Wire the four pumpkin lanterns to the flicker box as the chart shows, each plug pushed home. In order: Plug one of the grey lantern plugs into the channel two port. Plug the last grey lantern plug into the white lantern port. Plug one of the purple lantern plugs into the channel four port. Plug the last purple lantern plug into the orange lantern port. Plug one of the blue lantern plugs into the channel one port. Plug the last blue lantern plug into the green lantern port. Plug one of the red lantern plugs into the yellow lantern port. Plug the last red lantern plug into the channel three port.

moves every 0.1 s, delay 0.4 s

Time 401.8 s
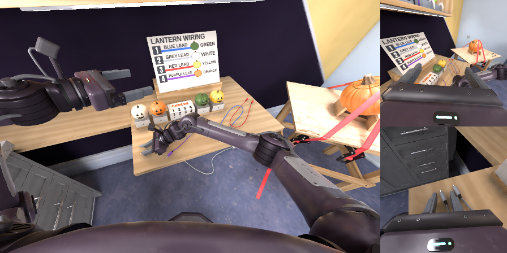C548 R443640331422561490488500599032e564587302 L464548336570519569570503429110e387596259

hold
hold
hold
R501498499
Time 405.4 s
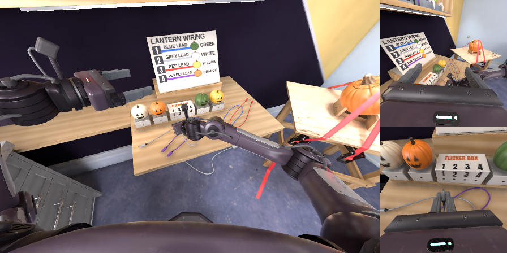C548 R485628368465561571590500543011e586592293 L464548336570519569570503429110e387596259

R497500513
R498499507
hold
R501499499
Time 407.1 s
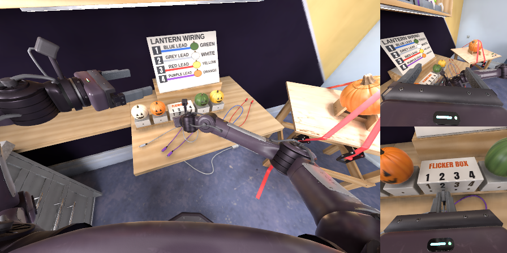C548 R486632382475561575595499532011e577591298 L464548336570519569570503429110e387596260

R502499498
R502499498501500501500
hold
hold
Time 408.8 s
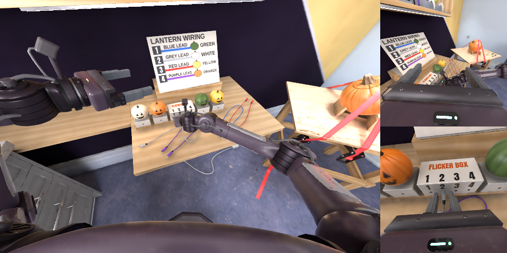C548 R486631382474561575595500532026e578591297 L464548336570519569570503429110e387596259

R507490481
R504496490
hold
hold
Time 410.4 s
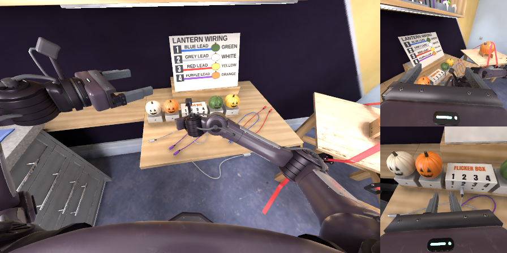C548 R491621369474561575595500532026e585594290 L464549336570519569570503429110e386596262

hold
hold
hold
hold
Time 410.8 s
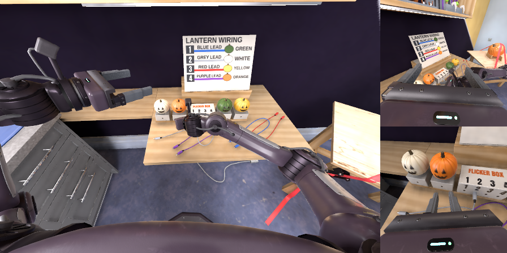C548 R490621369474561575595500532026e584594292 L464549336570519569570503429110e387596259

R499500497500497500506
R496500495500494500500
R493501493500490500500
R490502490500487500500
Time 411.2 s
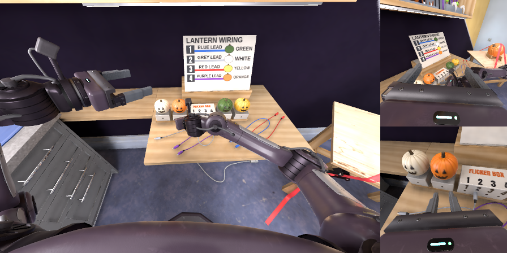C548 R491621369474561575595500532026e585594292 L464549336570519569570503429110e387596259

R489502488501484501500
R488502487501483501500
R489502488500483500500
R489502489500482500500
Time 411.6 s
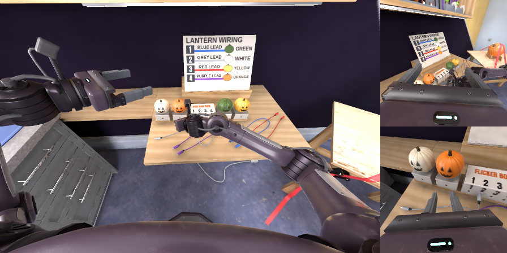C548 R488622367466561571590500543032e586593292 L464549336570519569570503429110e387596259

R490502490500482500500
R491502490500483501500
R491502489500483501500
R490502489500482500500
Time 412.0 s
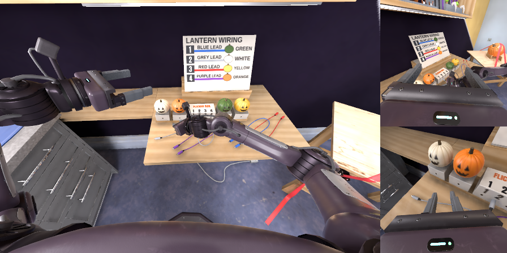C548 R482623361447561559574500567032e590591291 L464549336570519569570503429110e387596259

R488502488500482500500
R486503486500483500500
R488503487500483500500
R490503489500483501500
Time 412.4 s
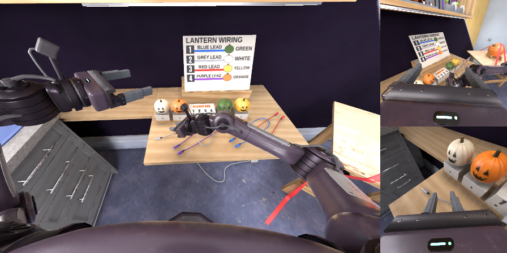C548 R477625357433561543553500585032e591589292 L464549336570519569570503429110e387596259

R491504490500484501500
R492505493500486500500
R492508495500491500500
R493510497
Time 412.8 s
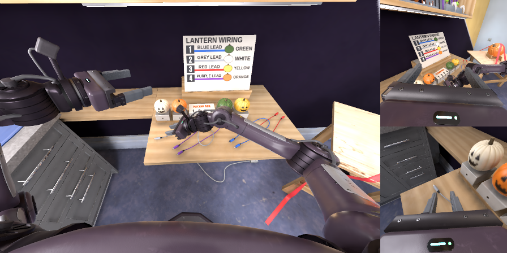C548 R472626352425560526532500595032e589587294 L464549336570519569570503429110e387596259

R496507497
hold
hold
hold
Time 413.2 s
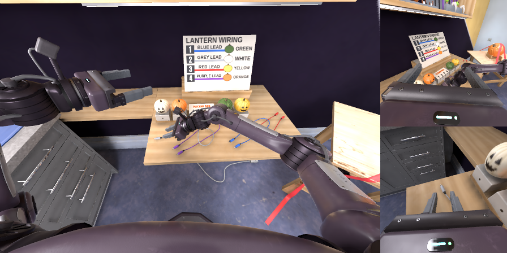C548 R468630349421560512516500599032e584586297 L464549336570519569570503429110e387596259

R494502501
R487506502
R481510503
R479512503
R484512502
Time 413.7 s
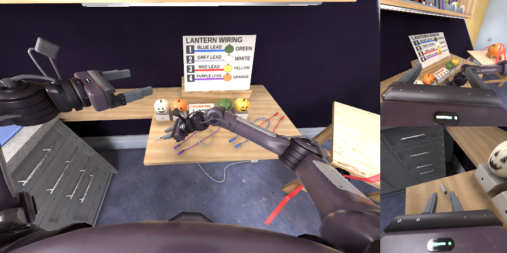C548 R467631349421560513516500599032e583587297 L464549336570519569570503429110e387596259

R492510501500500500500
R497509500
R498508499
R499505499
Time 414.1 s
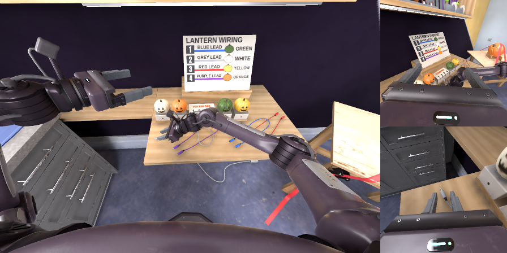C548 R459635351421560512516500599032e576588299 L464549336570519569570503429110e387596259

hold
hold
R501499499500500500468
hold
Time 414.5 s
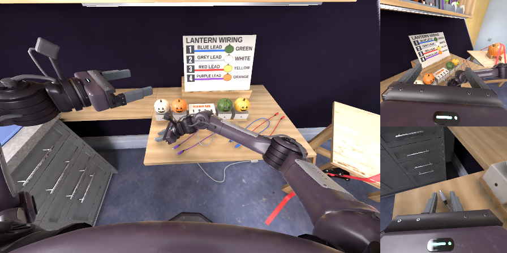C548 R456640351421560512516500599032e572589299 L464549336570519569570503429110e387596259

hold
R501499499
hold
hold
R501498499
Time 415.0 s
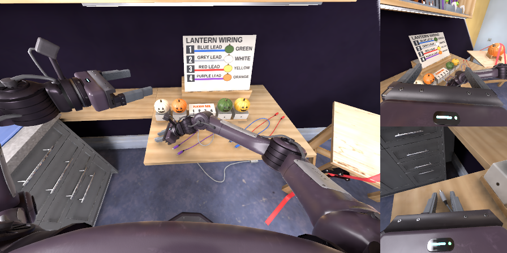C548 R456640352421560512516500599025e572589299 L464549336570519569570503429110e387596259

R501491499
R501482499
R501479499
R501482499
R501489499
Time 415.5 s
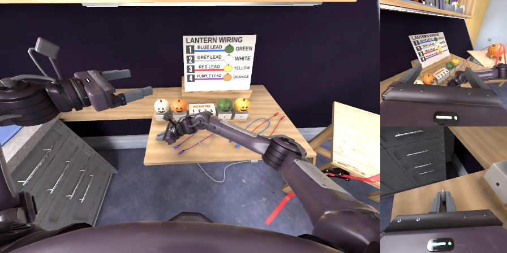C548 R456640352421560512516500599011e572589299 L464549336570519569570503429110e387596259

hold
hold
hold
R501496500500502500500
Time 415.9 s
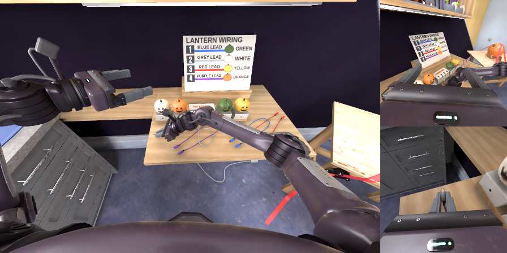C548 R456632352421560512516500599011e573586301 L464549336570519569570503429110e387596259

R501493502500505500500
R501495503500510500500
R502497504500515500500
R503498505500517499500
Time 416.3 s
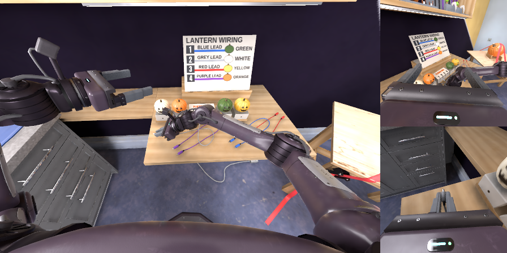C548 R456632352421560513516500599011e573586301 L464549336570519569570503429110e387596259

R503497507500518499500e499511494
R503498507500519500500
R503498506500519500500
R503498505500519499500
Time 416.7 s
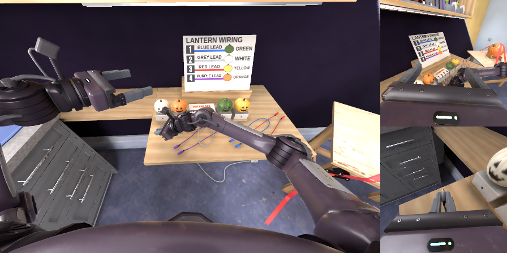C548 R457630354425561526533501594011e575588299 L464549336570519569570503429110e387596259

R503499505500518499500
R503500505500518499500
R503500506500519500500
R503500506500519500500
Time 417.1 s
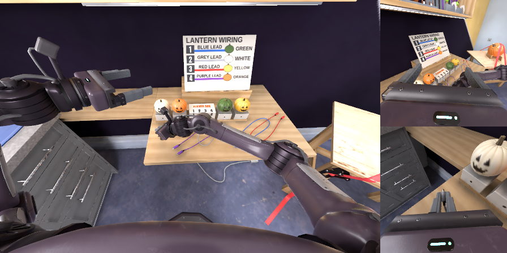C548 R458629357436562546558501581011e574592297 L464549336570519569570503429110e387596259

R503500505500519499500
R503500505500518499500
R504501505500518500500
R504500504500519500500
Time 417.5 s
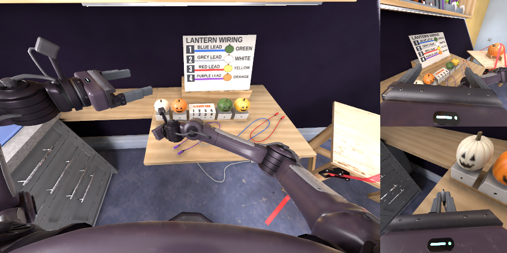C548 R459630360454562563581500559011e568595296 L464549336570519569570503429110e387596259

R504500504500519500500
R504500503499518500500
R504500503499518500500
R504500503500515500500
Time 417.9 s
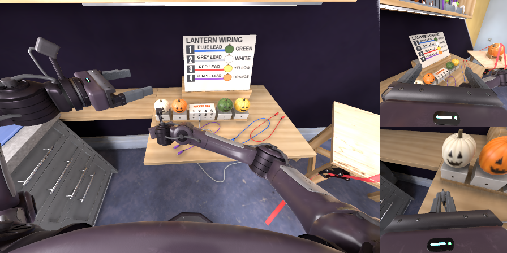C548 R460630363471563572593500537011e563596297 L464549336570519569570503429110e387596259

R503499504500511499500
R502500510500506500500
R500501515
R501501517
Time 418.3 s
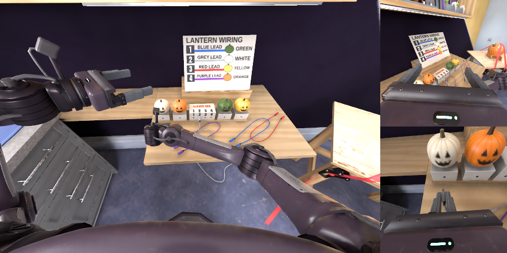C548 R462631365494564577600500508011e551596297 L464549336570519569570503429110e387596259

R500500514
R500499508
hold
hold
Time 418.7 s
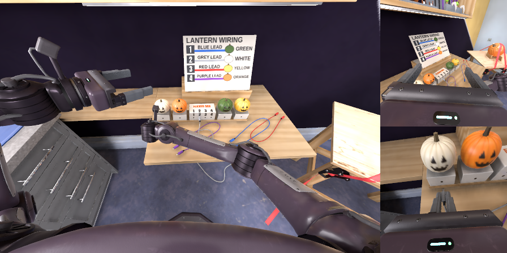C548 R462631370498564577600500502011e548594297 L464549336570519569570503429110e387596259

hold
R501499502
R500500504
R499500505
R500499505
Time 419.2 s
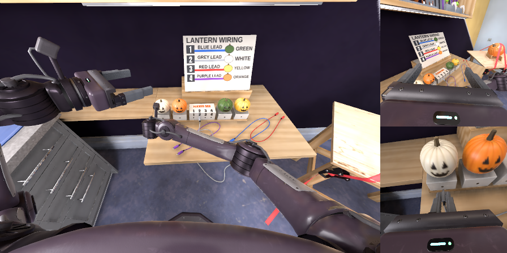C548 R461631373498564577600500503011e547593298 L464548336570519569570503429110e387596259

R501498506
R501499507
R501499509
R501499510
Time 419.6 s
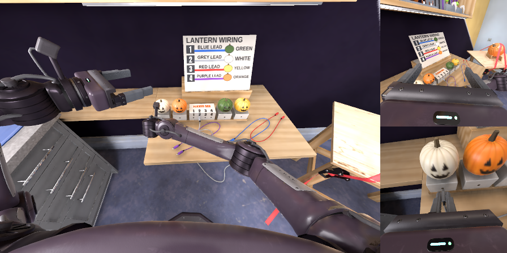C548 R461632375498564577600500502011e545592298 L464549336570519569570503429110e387596259

hold
hold
R502499500
R502499496
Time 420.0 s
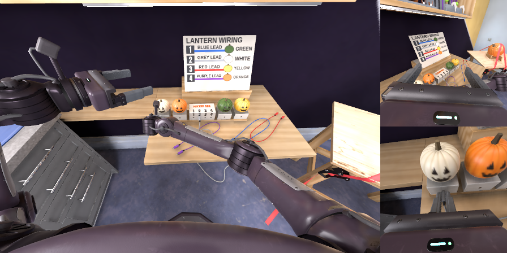C548 R461632378498565576600500503010e543591299 L464548336570519569570503429110e387596260

hold
R502499496
hold
hold
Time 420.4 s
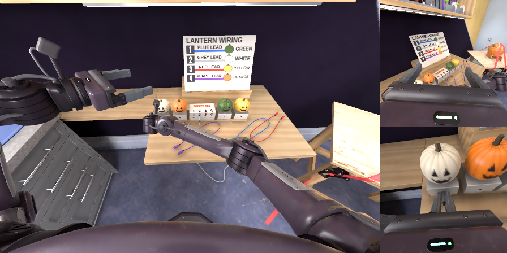C548 R461632379498565576600500503010e544591299 L464549337570519569570503429110e387596260

R502499496500500499516
hold
hold
hold
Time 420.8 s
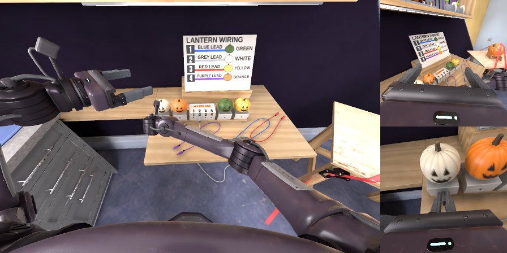C548 R461632378497564577600501503010e545591298 L464549336570519569570503429110e387596259

hold
hold
R500498499
R501492494
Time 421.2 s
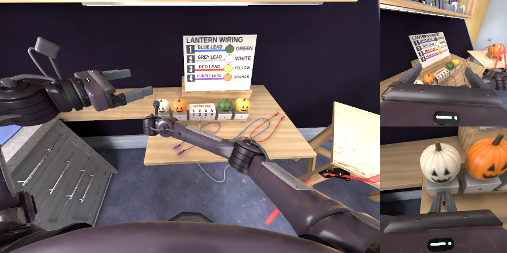C548 R461632377498564577600500503026e545591298 L464548336570519569570503429110e387596259

R502485487500500500506
R506482481500496500500
R509482478500492501500
R512488480499488500500
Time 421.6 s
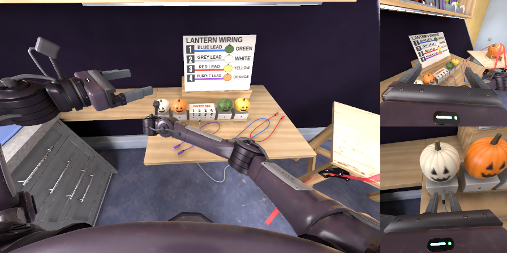C548 R461631377498564577600500503026e545592298 L464549336570519569570503429110e387596259

R512494484499484500500e529515490
R512498486500482500500
R513499486500481500500
R513499485499481500500
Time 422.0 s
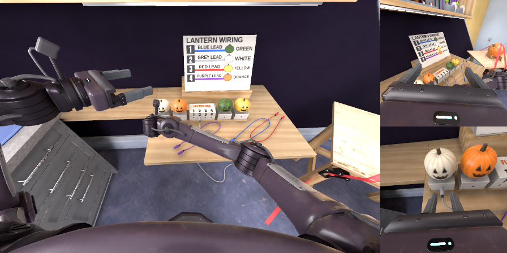C548 R464624369491564576599500511032e555596297 L464548336570519569570503429110e387596259

R513499485499482500500
R514499485500482500500
R515499485500482500500
R516500484499482500500
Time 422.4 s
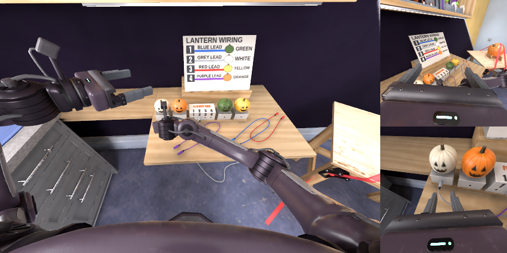C548 R468623364473564572594500535032e565600293 L464549336570519569570503429110e387596259

R517500483499481500500
R519500482500481500500e524497490
R520500481500482499500
R520501481499482499500
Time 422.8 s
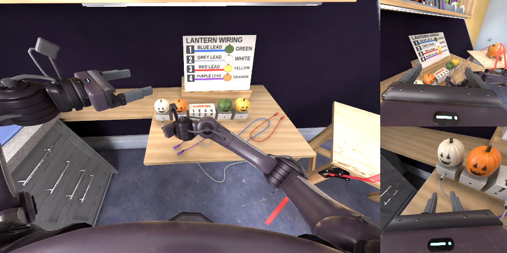C548 R475623356453565560578500562032e580602287 L464549336570519569570503429110e387596259

R519500482499482500500
R518501482500481500500
R518501483500481500500
R516501484499482500500
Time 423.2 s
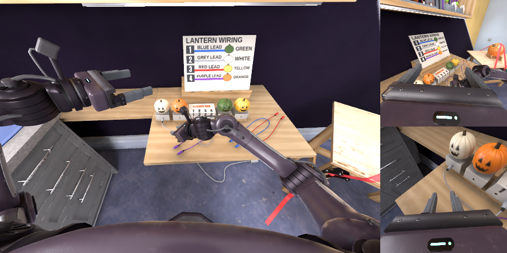C548 R483624348439566544558499582032e590600283 L464549336570519569570503429110e387596259

R515502484499482500500
R514503484500482500500
R514504485500482499500
R513506485500482499500
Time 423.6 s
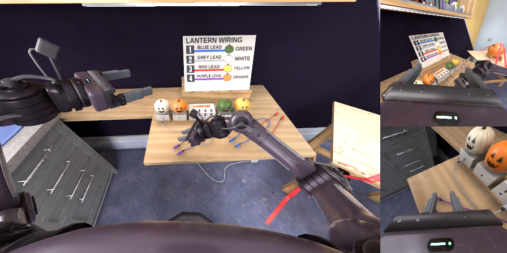C548 R491624341429566525532500595032e598596281 L464549336570519569570503429110e387596259

R510507486500484500500
R505510489500490500500e502492505
R501512494500496500500e502494503
R500508497
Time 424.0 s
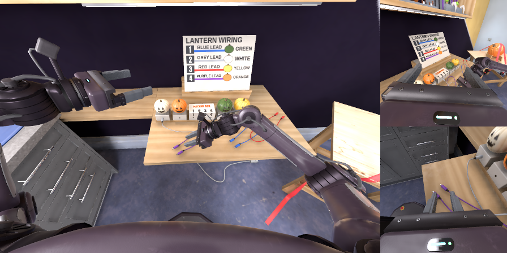C548 R496626335426567507509500600032e600594281 L464549336570519569570503429110e387596259

hold
hold
R500499499
hold
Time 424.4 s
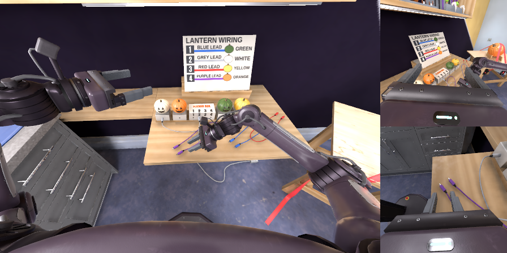C548 R498630331426567495493500600032e602591282 L464549336570519569570503429110e387596259

hold
R500499499
R499499499
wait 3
R494503499
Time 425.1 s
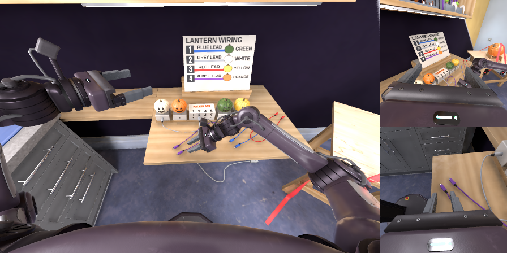C548 R498631331426567495493500600032e602591282 L464549336570519569570503429110e387596259

R487507498
R481511497500499499500
R479512497
R484512498500500500500
R491511498
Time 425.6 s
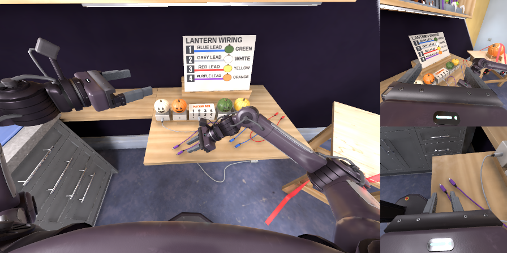C548 R497631331426567495493500600032e601591283 L464549336570519569570503429110e387596259

R496509499
R498508499
R500505499
hold
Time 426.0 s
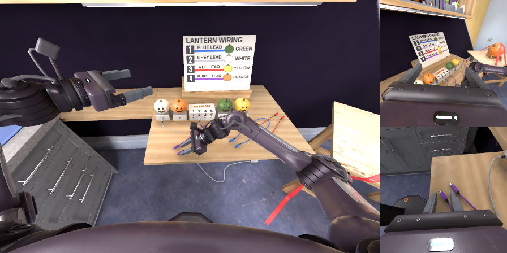C548 R489637330426567494492500600032e595594285 L464549336570519569570503429110e387596259

hold
R500499499500500500468
hold
hold
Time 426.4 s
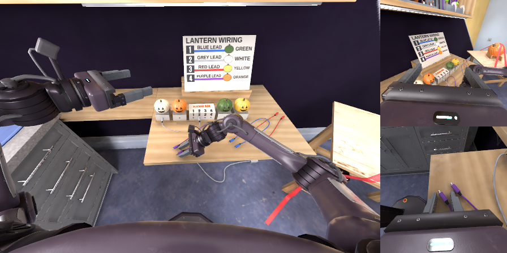C548 R487640330426567494492500600032e594596285 L464549336570519569570503429110e387596259

hold
R501499499
hold
hold
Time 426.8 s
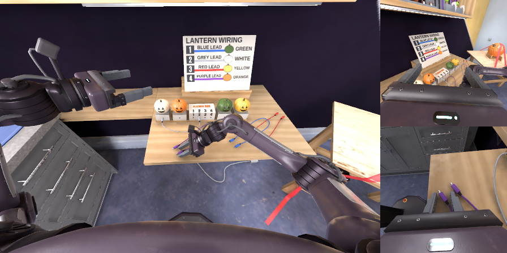C548 R487641330426567494492500600031e594596285 L464549336570519569570503429110e387596259

hold
R501498499
R501491499
R501483499
R501480499
R501482499
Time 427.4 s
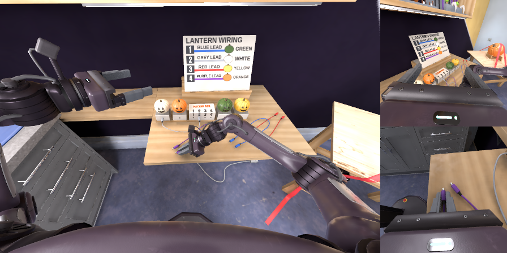C548 R487640330426567494492500600011e594595285 L464549336570519569570503429110e387596259

R500489499
hold
R501499499
hold
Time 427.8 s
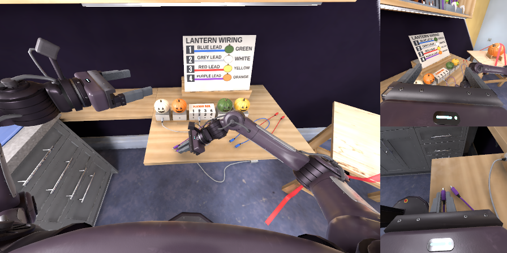C548 R487634330426567494492500600011e595593287 L464549336570519569570503429110e387596259

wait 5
R504497501500502500500
R507495504500505500500
R510493508500510500500
R513492511500514500500
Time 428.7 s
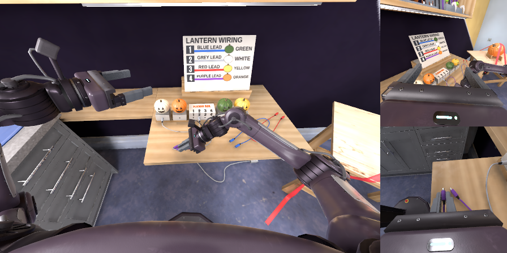C548 R487632330426567494492500600011e595593287 L464549336570519569570503429110e387596259

R516491513501517500500
R517491514501518500500
R517492514500518500500
R516493513500518501500
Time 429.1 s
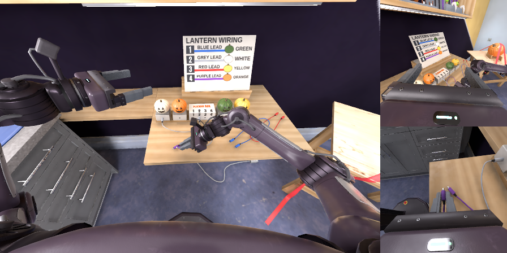C548 R489630332426567500500501600011e597593285 L464549336570519569570503429110e387596259

R516493514500518501500
R516495513500517500500
R517495513500517499500
R517496513500518500500
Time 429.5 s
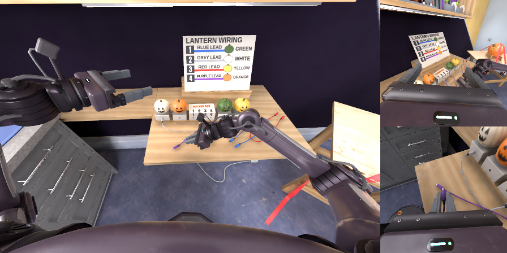C548 R497626340429567522530500595011e604593278 L464549336570519569570503429110e387596259

R517497514501518500500
R517498514501518500500
R519499514500518500500
R519500514500518500500
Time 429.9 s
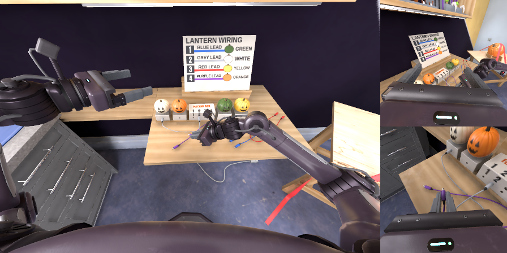C548 R503624345436567538551501586011e607593275 L464549336570519569570503429110e387596259

R519501514500518500500e497506498
R519503513500518500500
R518504512500518499500
R517504512501518499500
